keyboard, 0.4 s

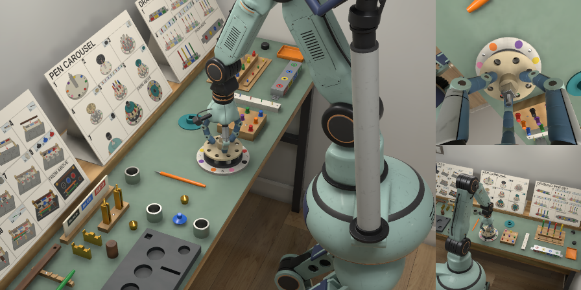R 14 1125 1464, 0 100 0, -15 0 99, 46, tips 0 -31 147, 27 15 147, -27 16 146. Base. Camera 1187, 0 61 79, 100 0 0

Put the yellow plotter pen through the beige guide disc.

> r32 w1 x17 thumb 0 12 0 index -11 -6 0 middle 9 -6 0
